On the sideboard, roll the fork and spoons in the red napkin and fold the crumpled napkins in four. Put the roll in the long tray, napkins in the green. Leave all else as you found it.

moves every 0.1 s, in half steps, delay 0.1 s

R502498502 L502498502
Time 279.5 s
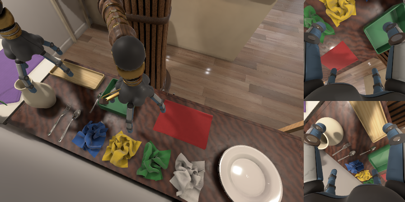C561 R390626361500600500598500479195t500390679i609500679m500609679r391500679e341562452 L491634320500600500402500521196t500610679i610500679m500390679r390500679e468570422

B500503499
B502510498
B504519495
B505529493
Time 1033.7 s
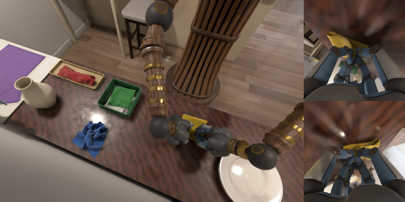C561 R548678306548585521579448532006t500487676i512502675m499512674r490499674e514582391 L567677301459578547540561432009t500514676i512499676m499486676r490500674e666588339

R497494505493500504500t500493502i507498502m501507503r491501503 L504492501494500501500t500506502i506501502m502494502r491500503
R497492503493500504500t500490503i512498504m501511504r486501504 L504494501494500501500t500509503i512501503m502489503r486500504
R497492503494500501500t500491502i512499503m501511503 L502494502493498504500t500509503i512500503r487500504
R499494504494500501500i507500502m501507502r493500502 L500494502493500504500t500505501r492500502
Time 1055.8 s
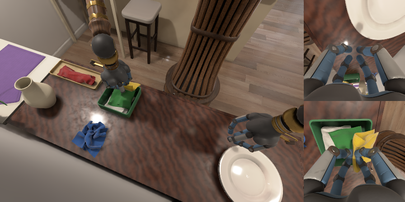C561 R466658359503600508592494539008t500485676i512501675m502513676r488498675e457539447 L599656293469595502536514408024t500522679i522500679m500478679r478500679e709557339

R493512477498500502500
R494512481495500503500
R494512483491500504500t500503498
R494512483491500504500
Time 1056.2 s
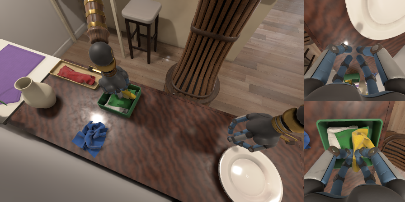C561 R464662354503600507592494539008t500485676i512501675m502513676r488498675e458544443 L599656293469595502536514408024t500522679i522500679m500478679r478500679e709557339

R495512485491500504500e504508491
R495514487491500504500
R496514491491500504500
R499514494493500504500
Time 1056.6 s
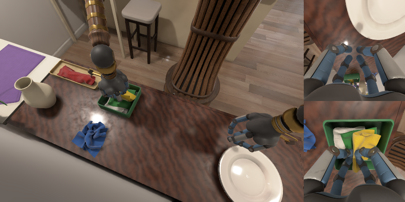C561 R462665350500600501592500539008t500485676i512501675m502513676r488498675e458545442 L599656293469595502536514408024t500522679i522500679m500478679r478500679e709557339

R499512496495500503500
R501512496494500501500
R500512498494500501500
R500512500494500501500
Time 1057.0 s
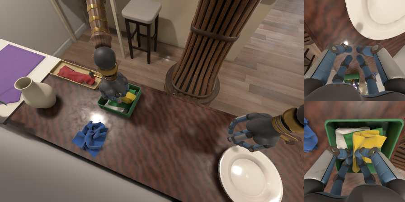C561 R462669348498600496592503539008t500485676i512501675m502513676r488498675e458547443 L599656293469595502536514408024t500522679i522500679m500478679r478500679e709557339

R500510500
R500506500497500503500
R502502500
R502500502
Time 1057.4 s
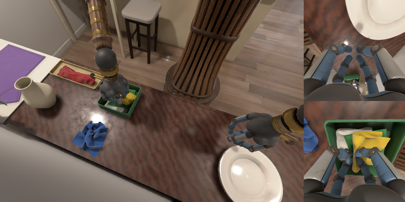C561 R461671347498600493592505539008t500485676i512501675m502513676r488498675e457549444 L599656293469595502536514408024t500522679i522500679m500478679r478500679e709557339

hold
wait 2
R500496500
R500494498502500500500
R499490496
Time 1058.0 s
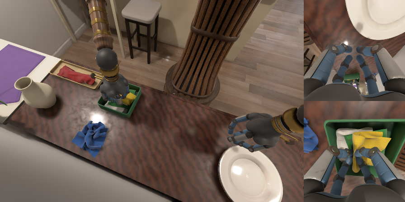C561 R461671347497600493592506539008t500485676i512501675m502513676r488498675e457549444 L599656293469595502536514408024t500522679i522500679m500478679r478500679e709557339

R499488494502500498500
R498488492503500497500e510502479
R499488494
hold
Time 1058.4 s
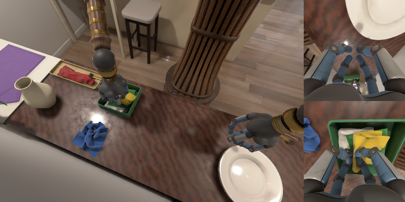C561 R461670346498600495592504539008t500485676i512501675m502513676r488498675e458549442 L599656293469595502536514408024t500522679i522500679m500478679r478500679e709557339

hold
hold
R500498498495500503500
R499498496491500504500t500501500i499499499m498498499r502502499
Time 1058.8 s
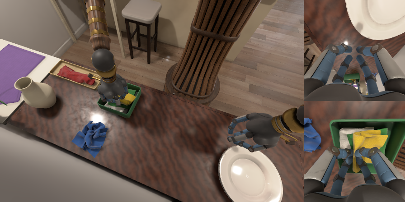C561 R461669345498600495592503539008t500485676i512501675m502513676r488498675e458548441 L599656293469595502536514408024t500522679i522500679m500478679r478500679e709557339

R500498498489500505500t500495502i506499502m498505502r494502502
R500498498487500505500t500492502i511499503m498510503r489502503
R502498498487500505500t500492502i511499503m499510503r489501503
R500498498487500505500i507500502r493500502
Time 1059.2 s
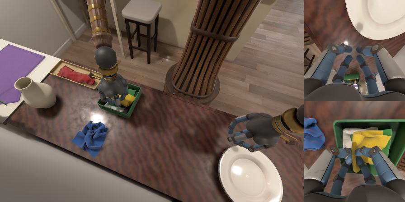C561 R460669344495599487592510538017t500481678i517500677m500517677r483500677e457547444 L599656293469595502536514408024t500522679i522500679m500478679r478500679e709557339

R499498496487500505500
R499496494487500505500
R499494494487500505500e500496500
R499494494487500505500
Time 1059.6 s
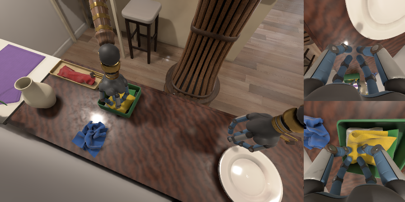C561 R459669342491597477591517537028t500476679i524500679m500524679r476500679e456546448 L599656293469595502536514408024t500522679i522500679m500478679r478500679e709557339

R499492494487500505500
R499488494489500505500
R499482494493500504500
R501476494
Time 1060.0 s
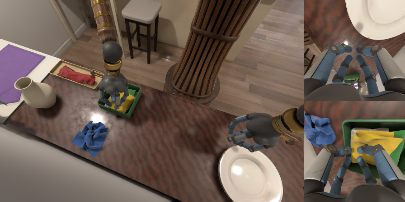C561 R459668340488594469591523535028t500476679i524500679m500524679r476500679e455544450 L599656293469595502536514408024t500522679i522500679m500478679r478500679e709557339

R499474494498500500500
R496474493498500500500
R494472491498500500500
R491468488e506488488
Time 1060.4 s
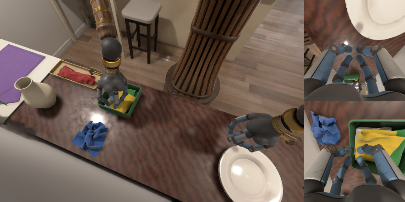C561 R458663338487593467590525535028t500476679i524500679m500524679r476500679e455541451 L599656293469595502536514408024t500522679i522500679m500478679r478500679e709558339

R488466484502500500500
R486466485
R487468487502500500500
R489474488502500500500
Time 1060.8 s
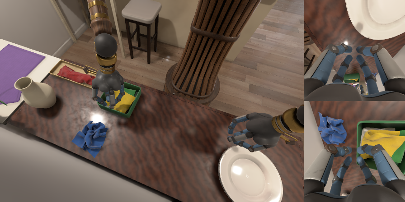C561 R455655335487593467590525535028t500476679i524500679m500524679r476500679e456538450 L599656293469595502536514408024t500522679i522500679m500478679r478500679e709557339

R494482491
R497490497
R500494500
R502496502500500500500
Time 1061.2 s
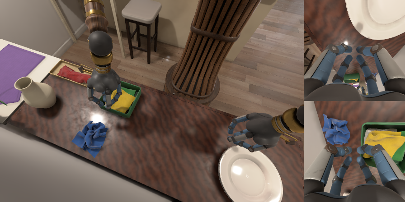C561 R453651332487594468590524535028t500476679i524500679m500524679r476500679e456537449 L599656293469595502536514408024t500522679i522500679m500478679r478500679e709557339

hold
hold
R501500494500500502500t500499500i501500500m500501500r499500500
R498502484503502505500t500497500i503500500m500503500r497500500
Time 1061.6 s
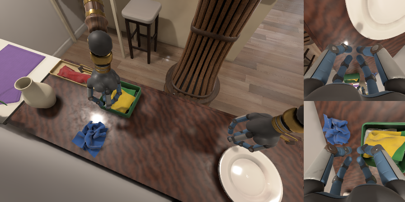C561 R453651332487594468590524535028t500476679i524500679m500524679r476500679e456537449 L599656293469595502536514408024t500522679i522500679m500478679r478500679e709557339

R498506474504504507500t500496500i503500500r497500500e520508451
R498510466504504509500t500498500e526510441
R498508464505504511500t500496500i504500500m500504500r496500500
R498508464505504511500t500498500m500503500r497500500
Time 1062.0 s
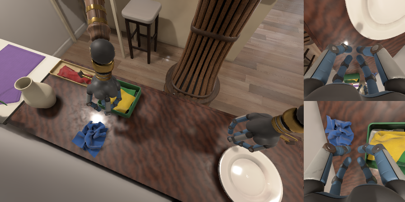C561 R452653325481594472590528534035t500473679i527500679m500527679r473500679e460538440 L599656293469595502536514408024t500522679i522500679m500478679r478500679e709557339

R496508464505504511500t500495500i505500500m500505500r495500500
R496508464505504511500t500498500i503500500m500503500r497500500
R498508466505504511500t500495500i505500500m500505500r494500500
R498510466505504511500t500498500i503500500m500503500r497500500e539524436
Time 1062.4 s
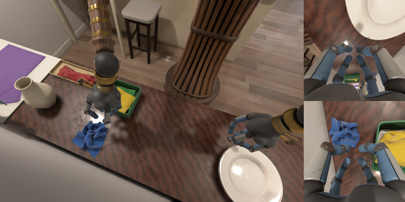C561 R450656317473593476588534532043t500468679i531500678m500531679r469500679e465541429 L599656293469595502536514408024t500522679i522500679m500478679r478500679e709557339

R495512466505504513500t500494500i506500500m500506500r494500500
R493514469505504511500t500497500i503500500m500503500r498500500
R493520477504504509500t500494500i506500500m500506500r494500500
R488524484503504512500t500498500i503500500m500503500r497500500
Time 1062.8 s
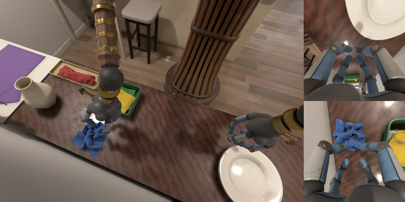C561 R449659310465592481587539531054t500463679i537500678m500537679r464500679e473546418 L599656292469595502536514408024t500522679i522500679m500478679r478500679e709557339

R485528489503504512500t500495500i506500500m500506500r494500500
R488528490502502510500t500498500i503500500m500503500r497500500e526550472 Le493506497
R487528489502502510500t500494500i506500500m500506500r494500500e525558476
R487528489502504510500t500497500i502500500m500503500r497500500e528562477
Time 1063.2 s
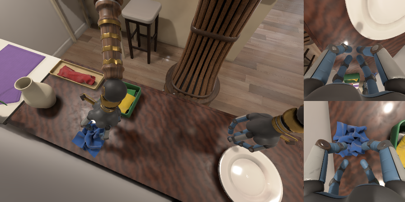C561 R446665307459590484584544530063t500459679i541500678m500541679r459500679e478553412 L599656293469595502536514408024t500522679i522500679m500478679r478500679e709557339

R488526490502502508500t500495500i505500500m500505500r495500500
R489524496501502506500
R488516501
R491514504
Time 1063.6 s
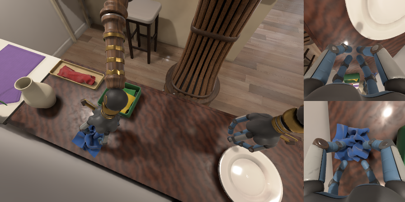C561 R442672304453587487582548529074t500453679i547500678m500547679r453500679e482563408 L599656292469595502536514408024t500522679i522500679m500478679r478500679e709557339

R489512505
R489510505
R493510506
R495508505
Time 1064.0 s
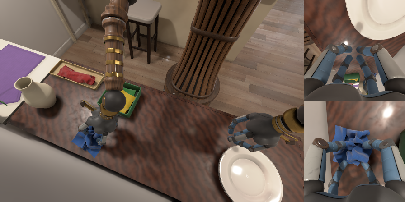C561 R439675305453587487582549529075t500453679i547500679m500547679r453500679e483566408 L599656293469595502536514408024t500522679i522500679m500478679r478500679e709557339

R495504505
R497502505
R497502503
hold
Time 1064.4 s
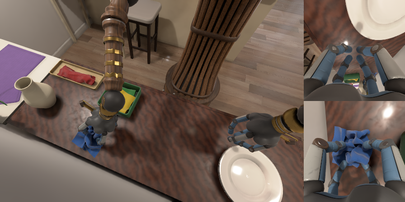C561 R438676305453587487582548529073t500453679i547500679m500545678r453500679e483567408 L599656293469595502536514408024t500522679i522500679m500478679r478500679e709557339

Rm501503501
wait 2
Rm500504501
hold
R505502503m500505501
R510502500
R516500498m500506502
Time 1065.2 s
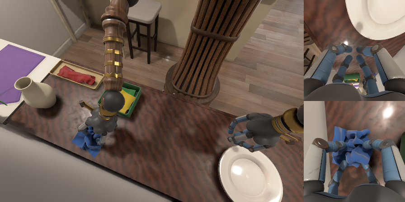C561 R439676305453587487582548529072t500453679i547500679m500545678r453500679e483567408 L599656293469595502536514408024t500522679i522500679m500478679r478500679e709557339

R523500495
R529500492498498500500m499507502
R533500491m499507502
R535500490498500498500
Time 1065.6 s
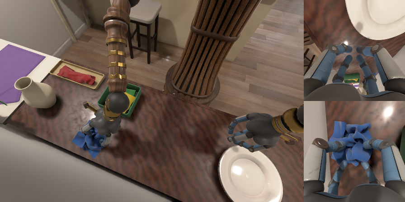C561 R443676303453587486582549530073t500453679i547500679m501545678r453500679e484567407 L599656293469595502535514408024t500522679i522500679m500478679r478500679e709557339

R539502489m499508502e524504480
R539502489498500498500
R541502489m498508503
R541502489m498508503
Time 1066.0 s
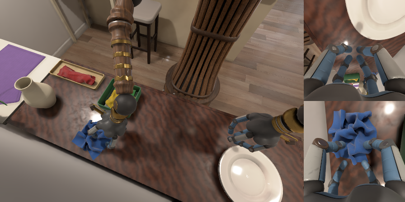C561 R451676300454588485583548529074t500453679i547500679m501546678r453500679e486566405 L599656293469595502536514408024t500522679i522500679m500478679r478500679e709557339

R541502489498498498500
R541504489
R541504489
R541504491498500498500m498509502
